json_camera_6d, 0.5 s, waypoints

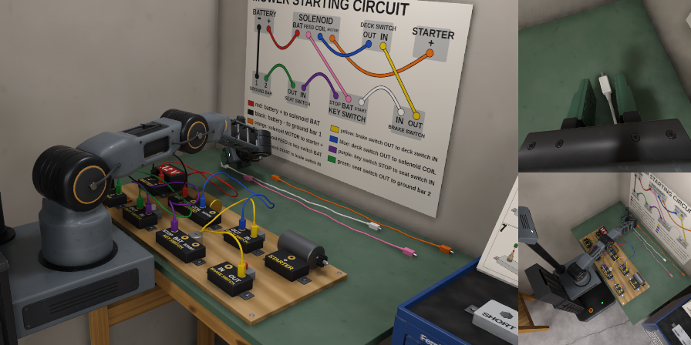R -96 -48 1719, -52 19 83, 82 -18 55, 27. Base. Camera 1448, 4 -94 -35
{"arm": {"position": [-0.096, -0.048, 1.719], "rotation": [-0.253, -0.965, 0.067, 0.815, -0.175, 0.552], "gripper": 0.027}, "base": [0.000, 0.000, 0.000]}

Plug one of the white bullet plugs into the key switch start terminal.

{"arm": {"position": [-0.107, -0.035, 1.736], "rotation": [-0.250, -0.966, 0.066, 0.814, -0.173, 0.555], "gripper": 0.027}, "base": [0.000, 0.000, 0.000]}
